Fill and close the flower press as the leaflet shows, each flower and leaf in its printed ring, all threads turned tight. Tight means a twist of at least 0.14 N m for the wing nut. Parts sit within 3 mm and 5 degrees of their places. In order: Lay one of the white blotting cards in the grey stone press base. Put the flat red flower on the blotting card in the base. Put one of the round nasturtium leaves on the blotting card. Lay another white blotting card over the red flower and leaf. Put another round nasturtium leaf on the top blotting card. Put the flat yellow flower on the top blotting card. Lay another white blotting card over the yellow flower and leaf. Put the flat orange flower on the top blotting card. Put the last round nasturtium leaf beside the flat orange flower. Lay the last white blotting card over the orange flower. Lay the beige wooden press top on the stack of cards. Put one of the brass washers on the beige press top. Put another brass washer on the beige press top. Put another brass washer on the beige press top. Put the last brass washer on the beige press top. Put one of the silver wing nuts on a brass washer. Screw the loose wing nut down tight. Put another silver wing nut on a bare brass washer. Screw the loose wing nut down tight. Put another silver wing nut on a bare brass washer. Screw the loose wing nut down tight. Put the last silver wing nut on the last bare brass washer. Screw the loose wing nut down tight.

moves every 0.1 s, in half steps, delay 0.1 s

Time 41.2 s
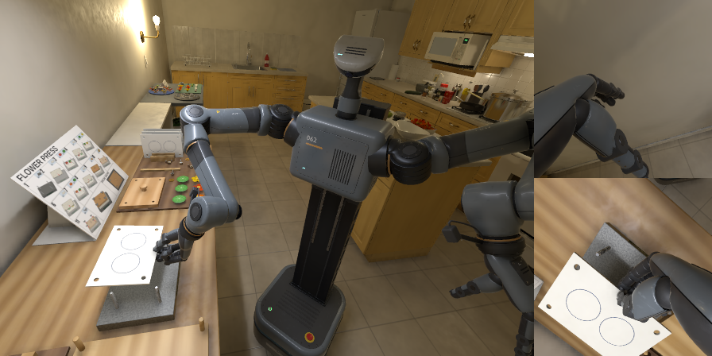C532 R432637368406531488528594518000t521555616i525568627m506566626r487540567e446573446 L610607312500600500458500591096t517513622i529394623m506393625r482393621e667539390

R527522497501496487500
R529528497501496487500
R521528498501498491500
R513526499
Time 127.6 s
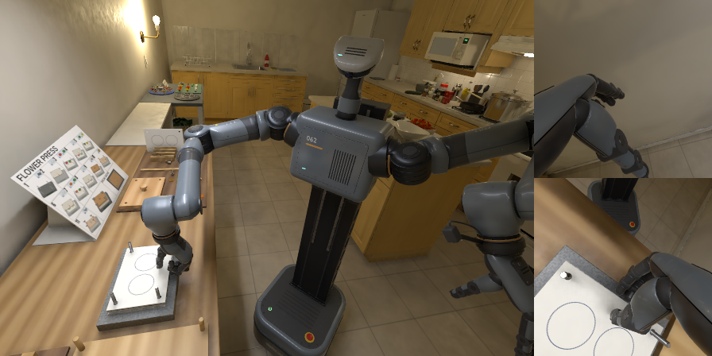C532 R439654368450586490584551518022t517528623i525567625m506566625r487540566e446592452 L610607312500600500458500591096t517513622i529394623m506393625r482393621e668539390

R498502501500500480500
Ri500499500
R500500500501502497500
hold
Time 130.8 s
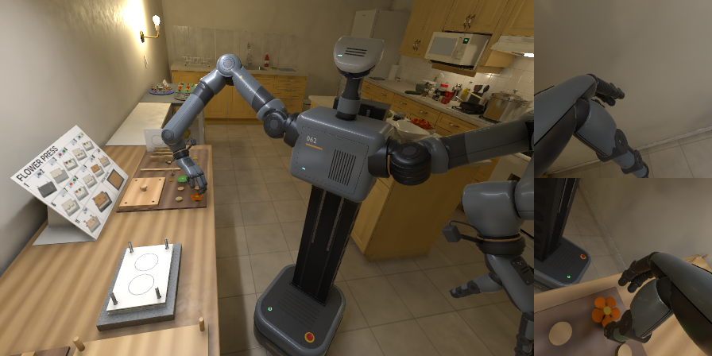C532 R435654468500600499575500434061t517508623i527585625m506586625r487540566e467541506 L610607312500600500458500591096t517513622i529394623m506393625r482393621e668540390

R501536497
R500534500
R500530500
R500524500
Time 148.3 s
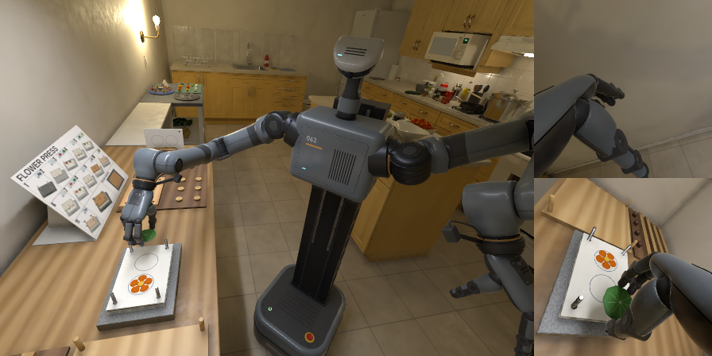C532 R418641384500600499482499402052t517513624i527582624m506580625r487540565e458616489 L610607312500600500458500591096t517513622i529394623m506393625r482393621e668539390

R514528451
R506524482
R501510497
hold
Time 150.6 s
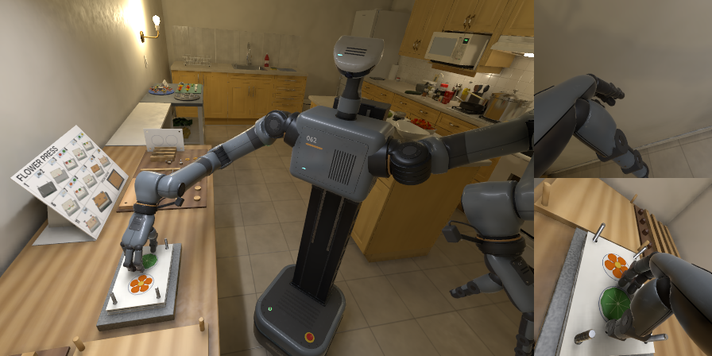C532 R421654375500600499481499402055t517511624i527584624m506582625r487540565e460621480 L610607312500600500458500591096t517513622i529394623m506393625r482393621e668539390

hold
Rr500500502
Rr500500501
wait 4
R500470504500502500500t500497500i500502500m500503500
R497442512500504500500
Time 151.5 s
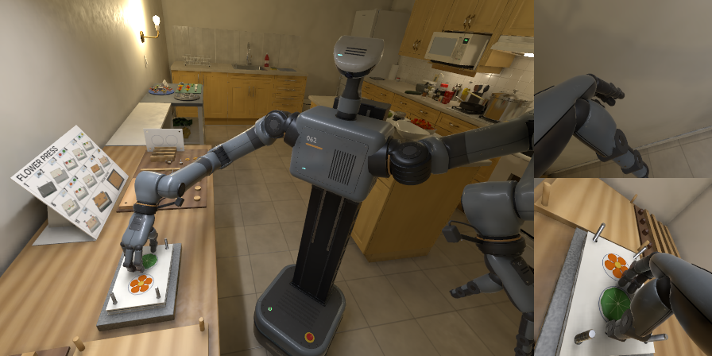C532 R421654375500600499480499402056t516510624i527584624m506583625r487540566e460621480 L610607312500600500458500591096t517513622i529394623m506393625r482393621e668539390

R488434540499516503500
R481444573497530503500
R474464602494540502500
R467480618494544502500
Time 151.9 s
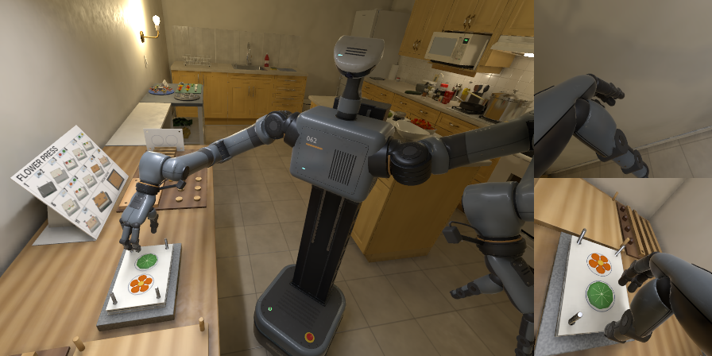C532 R418641385497600497466496406061t516508624i527586624m506586625r487540566e459618488 L610607312500600500458500591096t517513622i529394623m506393625r482393621e668539390

R465490623494548502500e555512585
R465492623495550504500e562518576
R467492622495550504500
R467492622498548505500
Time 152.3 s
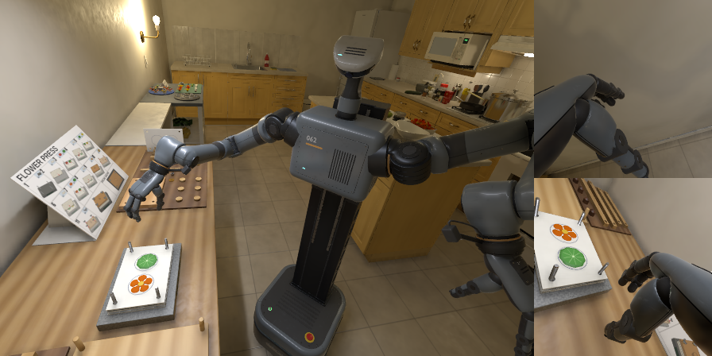C532 R411638412493600493435490424061t516508624i527586624m506586625r487540566e470620506 L610607312500600500458500591096t517513622i529394623m506393625r482393621e668539390

R466490625498548505500
R464492626498550505500
R465492623498550505500
R465492623499550507500
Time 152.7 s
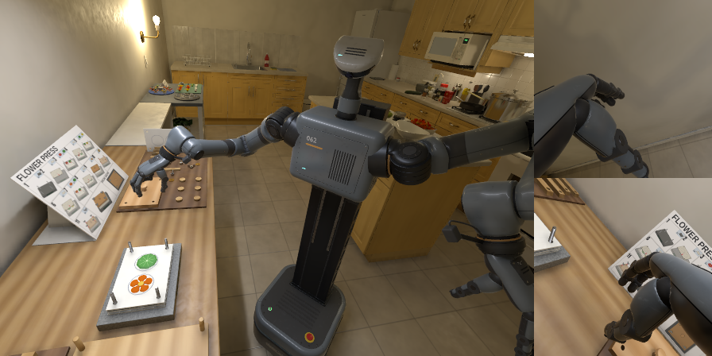C532 R403636438487599493413486452061t516508624i527586624m506586625r487540566e484623517 L610607312500600500458500591096t517513622i529394623m506393625r482393621e668539390

R465492623499550507500
R466492625499550507500
R468492624500550506500
R465492623500550506500
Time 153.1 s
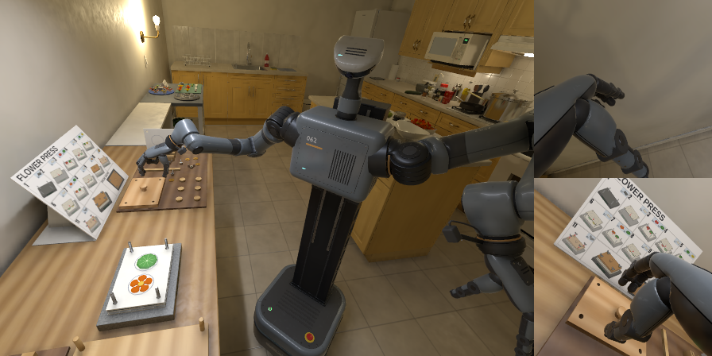C532 R396634464480598497403480486061t516508624i527586624m506586625r487540566e494626521 L610607312500600500458500591096t517513622i529394623m506393625r482393621e668539390

R465494623503550507500e514502503
R465494623503550507500e508500503
R465492623503550507500e497500499
R466492621503550507500e490500496
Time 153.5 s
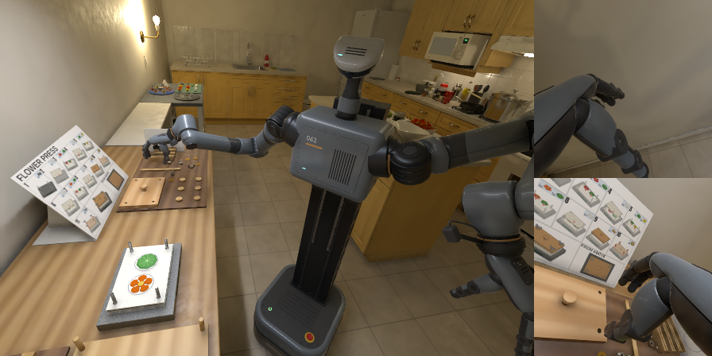C532 R388632490476597506405475521061t516508624i527586624m506586625r487540566e497626521 L610607312500600500458500591096t517513622i529394623m506393625r482393621e668539390

R464492621505550507500e481496495
R464492621505550507500e474492494
R464492621505550507500e467488494
R464492621507550506500e460484493
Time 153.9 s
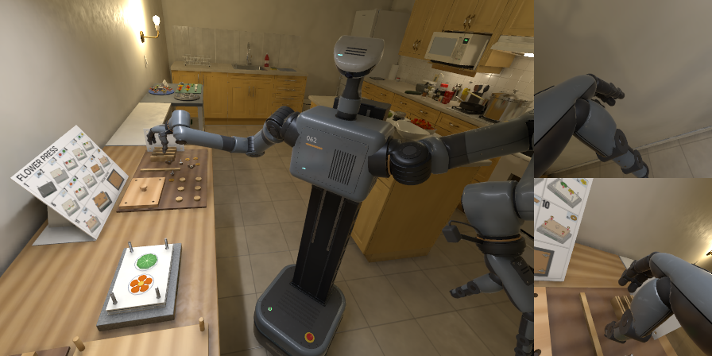C532 R381629516475596516421470553061t516508624i527586624m506586625r487540566e494626521 L610607312500600500458500591096t517513622i529394623m506393625r482393621e668539390

R464494621507550506500e453478492
R464492621507550506500e446472490
R464492621507550506500e440464486
R462492622508550503500e432452483
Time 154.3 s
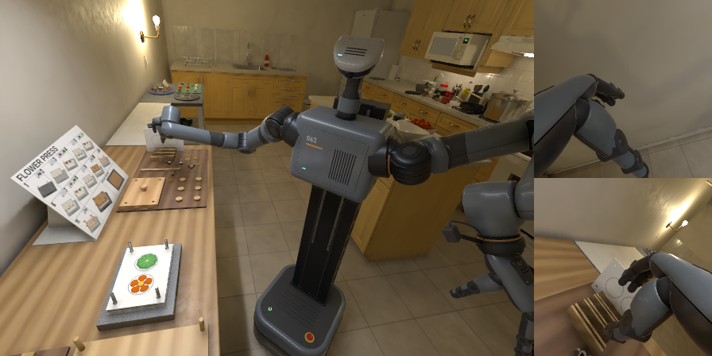C532 R373627543480594528446465577061t516508624i527586624m506586625r487540566e484621519 L610607312500600500458500591096t517513622i529394623m506393625r482393621e668539390

R463494618508548503500
R465496612508546503500e420430471
R474504587508536503500e434436467
R486508560506524504500
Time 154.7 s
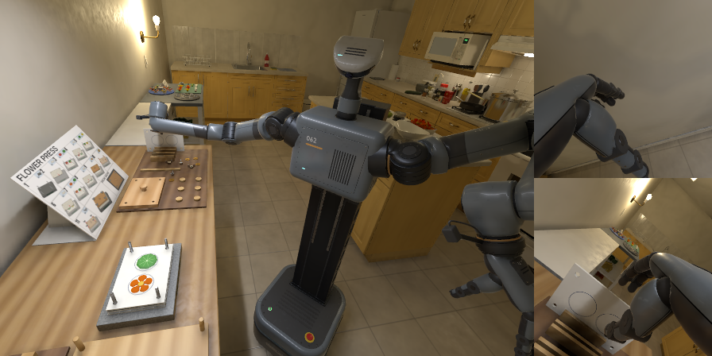C532 R366626567490592537475461589061t516508624i527586624m506586625r487540566e468609514 L610607312500600500458500591096t517513622i529394623m506393625r482393621e668539390

R495510530
hold
hold
hold
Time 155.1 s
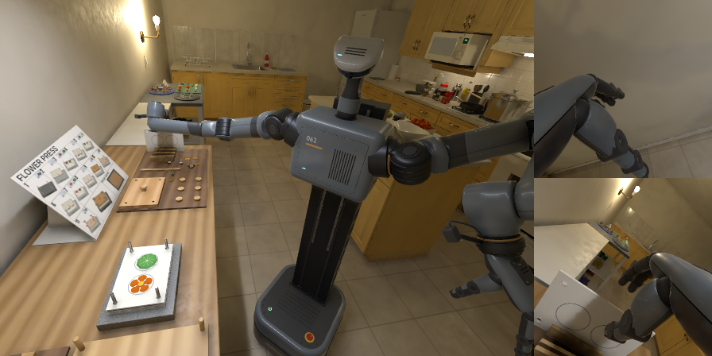C532 R365627573491591540482459590061t516508624i527586624m506586625r487540566e462603510 L610607312500600500458500591096t517513622i529394623m506393625r482393621e668539390

hold
hold
R500500500500502500500
R500500500
hold
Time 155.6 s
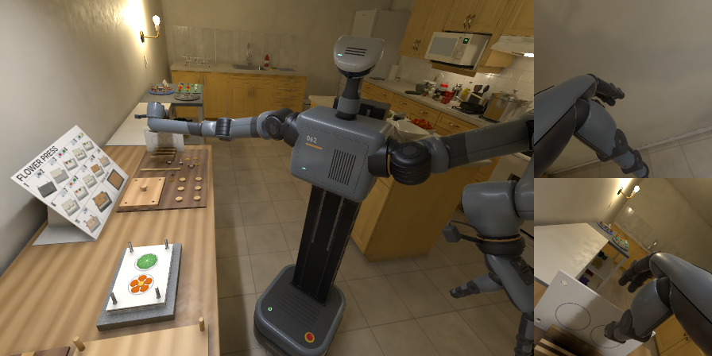C532 R365628573491591540483459590061t516508624i527586624m506586625r487540566e462603510 L610607312500600500458500591096t517513622i529394623m506393625r482393621e668539390

hold
R500500500t500516500i500499500m500499500
Rt498520501
Rt501528497
Rt503527495
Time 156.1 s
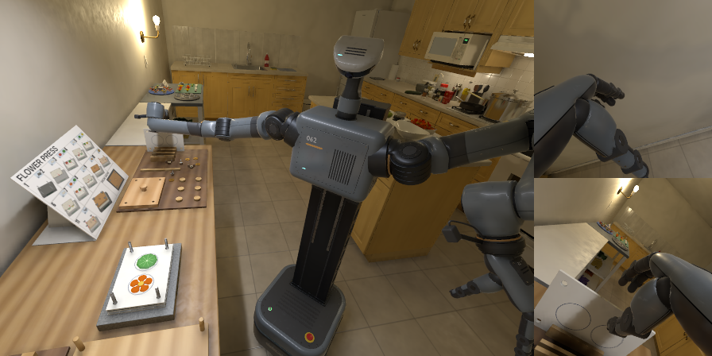C532 R365628573491591540483459590049t516520624i527585624m506585625r487540566e461603509 L610607312500600500458500591096t517513622i529394623m506393625r482393621e668539390

Rt505526493
Rt504520494
hold
hold
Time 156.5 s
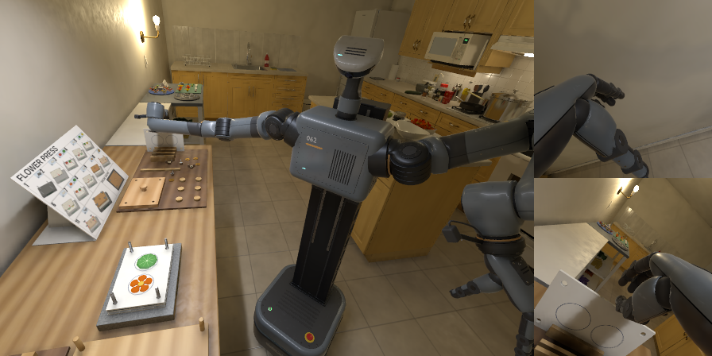C532 R365628573491591540483459590017t520552618i527585624m506585625r487540566e461603509 L610607312500600500458500591096t517513622i529394623m506393625r482393621e668539390

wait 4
R500498500
hold
hold
hold
R502516499
